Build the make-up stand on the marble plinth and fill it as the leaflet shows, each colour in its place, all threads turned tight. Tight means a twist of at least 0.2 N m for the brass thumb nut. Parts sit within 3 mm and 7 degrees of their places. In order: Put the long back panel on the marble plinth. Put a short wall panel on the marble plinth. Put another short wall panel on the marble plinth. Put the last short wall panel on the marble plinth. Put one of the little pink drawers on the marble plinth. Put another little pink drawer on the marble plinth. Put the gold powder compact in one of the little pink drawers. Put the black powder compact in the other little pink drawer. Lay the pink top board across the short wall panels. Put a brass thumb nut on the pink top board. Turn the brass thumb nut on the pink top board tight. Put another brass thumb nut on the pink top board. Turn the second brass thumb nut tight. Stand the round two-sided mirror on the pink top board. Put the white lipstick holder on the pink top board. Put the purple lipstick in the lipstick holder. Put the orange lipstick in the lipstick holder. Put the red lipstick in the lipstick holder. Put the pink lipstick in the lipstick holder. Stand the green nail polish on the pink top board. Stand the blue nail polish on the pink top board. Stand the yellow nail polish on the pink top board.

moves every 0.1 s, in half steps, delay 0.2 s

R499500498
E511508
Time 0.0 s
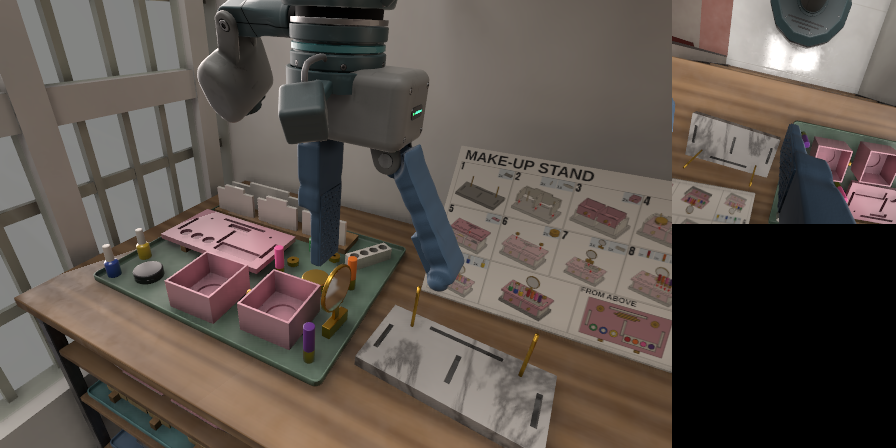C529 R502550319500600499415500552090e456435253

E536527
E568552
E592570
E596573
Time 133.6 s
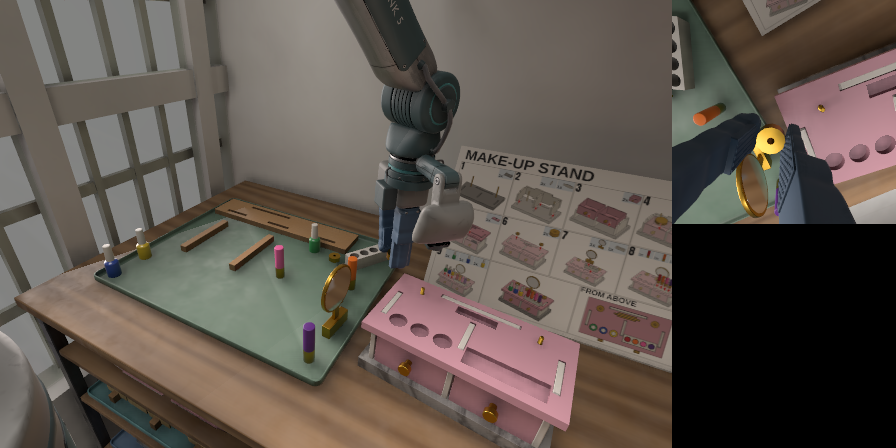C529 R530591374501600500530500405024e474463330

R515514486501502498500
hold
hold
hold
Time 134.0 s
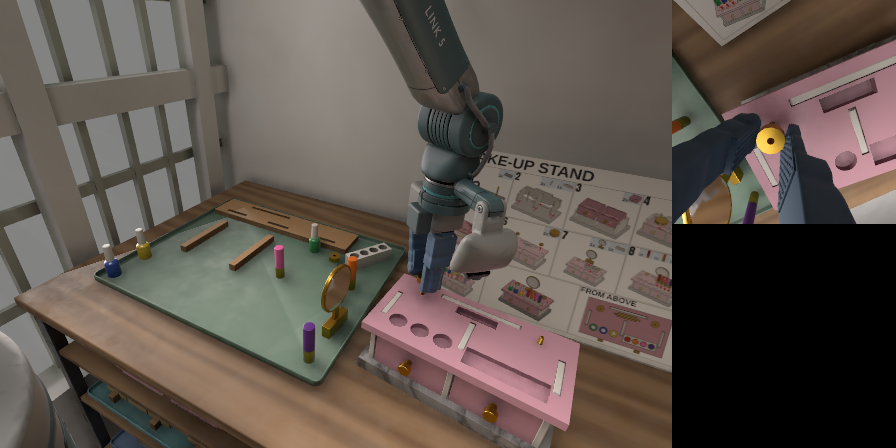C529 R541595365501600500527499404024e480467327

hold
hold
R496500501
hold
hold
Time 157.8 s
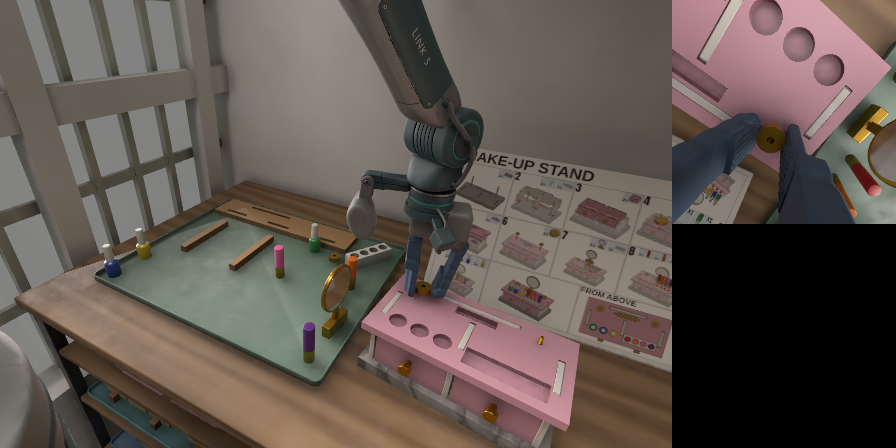C529 R537600369500600499406500534025e480470331

R509500505502626499500
R510500503501626498500
R511500501501624498500
R511500497500624498500
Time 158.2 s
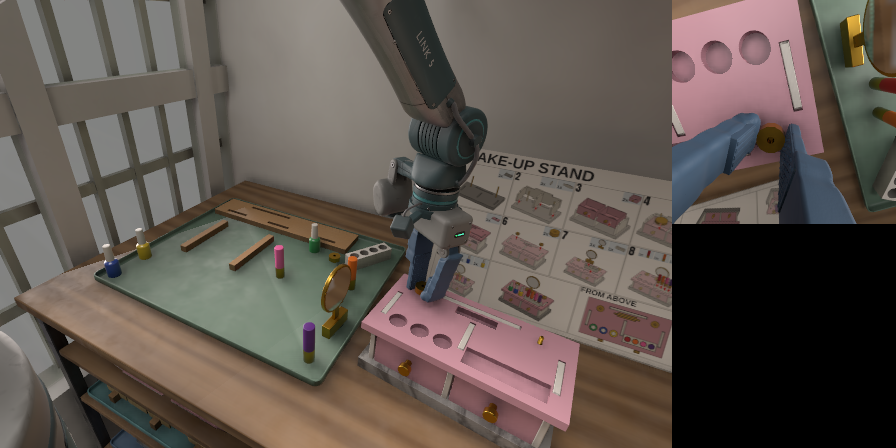C529 R539600371499600499467500594025e481472332

R510500494500624498500
R511500492500626498500
R509500490499626498500
R506500488500624500500
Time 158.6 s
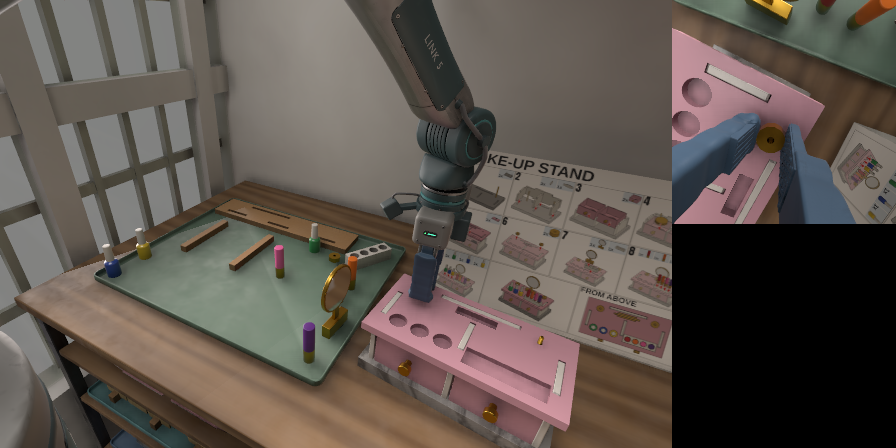C529 R542600371499600500551501586025e482473331

R503500487500624500500
R501500485500624500500
R498500485498624499500
R495500486498624500500
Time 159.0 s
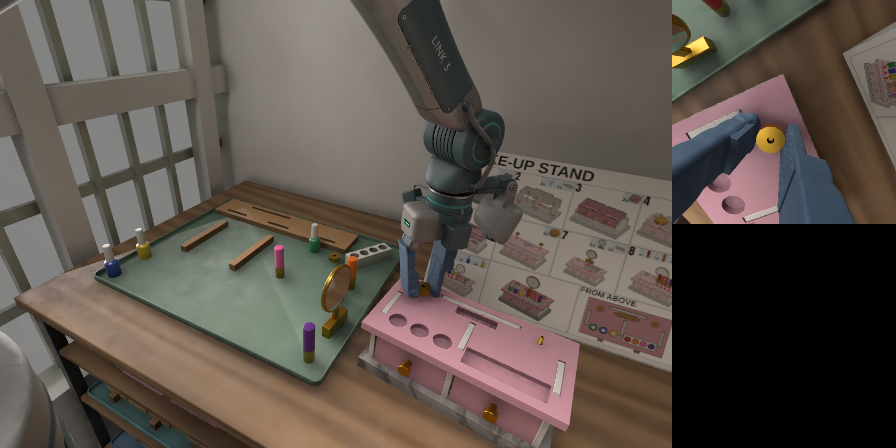C529 R543600368499600500599501515025e483473330

R494500487500614500500
R494500491500572500500
hold
R499500498498504501500
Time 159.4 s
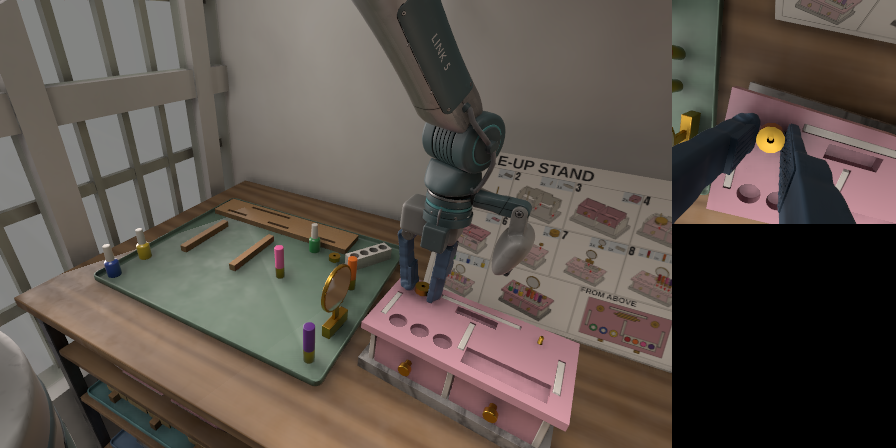C529 R542600366500600500579500438025e483472329

hold
hold
R499500498500500500510
R499500498500500500507
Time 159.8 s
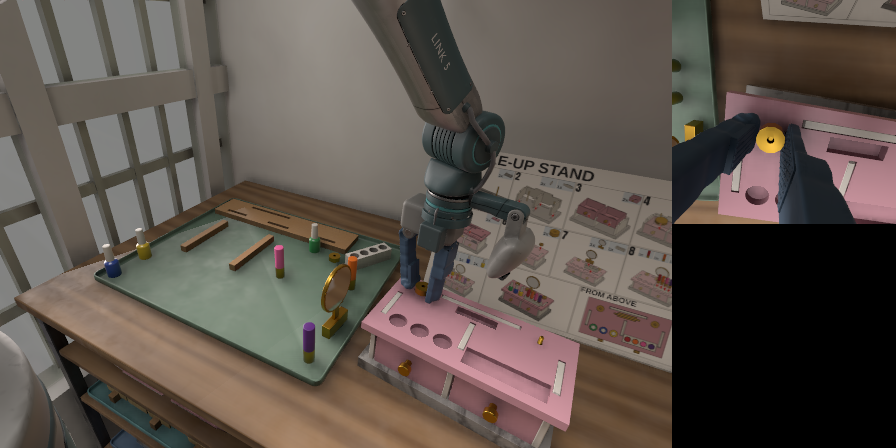C529 R542600366500600500575500434025e483472329

hold
hold
hold
R500500503500470500500
R505500506500426500500
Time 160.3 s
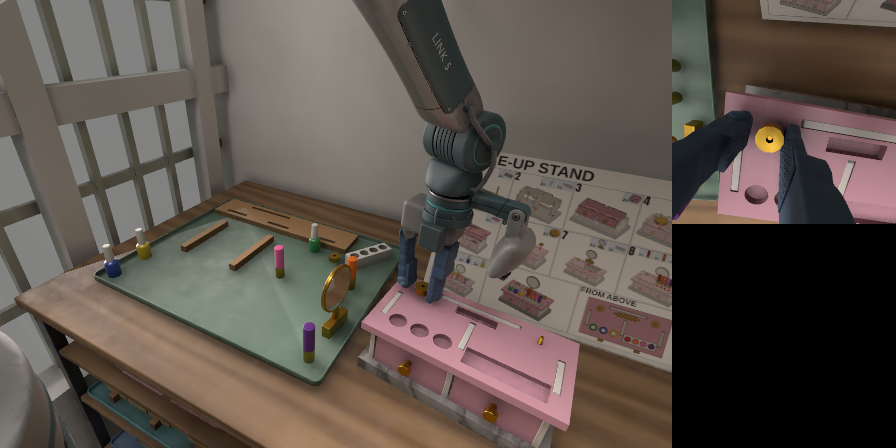C529 R542600366500600500575500434032e483472329

R507500510500394500500
R504500512500384500500
R498500513500384500500
R495500514500384500500
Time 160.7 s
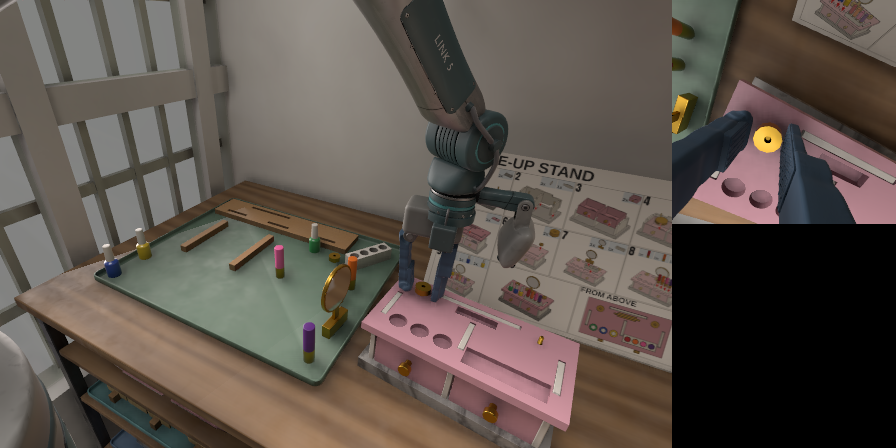C529 R544600367499600499596500472032e483473329

R490500513500382500500
R488500511500382500500
R486500508500384500500
R486502506500384500500
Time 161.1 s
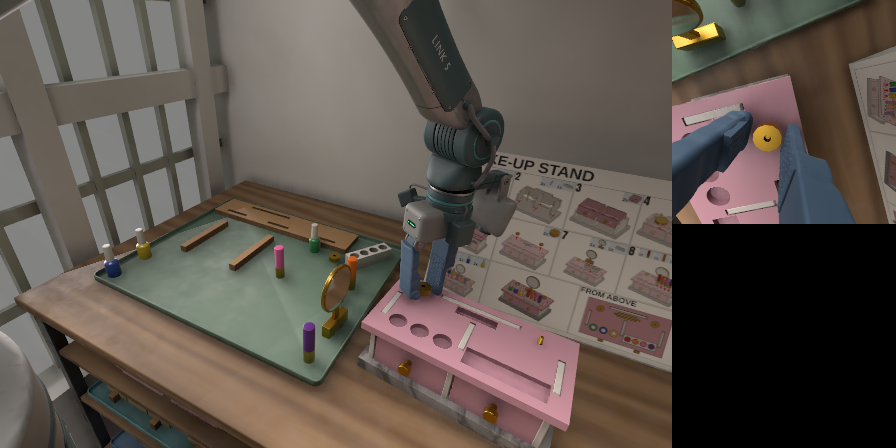C529 R543600370500600499586501551032e483474331

R486500505500382500500
R484500503500382500500
R484500499500384500500
R482500494500384500500
